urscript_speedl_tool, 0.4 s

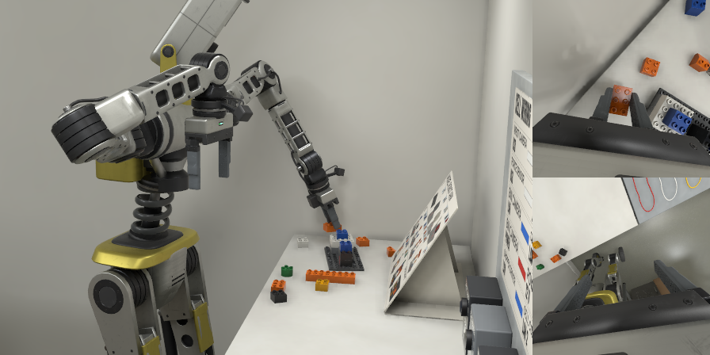R -106 317 1458, 0 100 0, -41 0 -91, 110. L 212 626 2244, 38 91 14, 32 1 -95, 31. Base. Camera 687, 0 21 98, 100 -1 0

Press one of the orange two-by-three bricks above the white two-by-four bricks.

speedl(in_tool([0.000, 0.000, 0.000, 0.00, 0.00, 0.00]), a=5) # right
rq_move(0) # right
speedl(in_tool([0.019, 0.119, -0.104, 0.69, 0.01, -1.53]), a=5) # left
rq_move(210) # left
set_base([0.000, 0.000, 0.000])
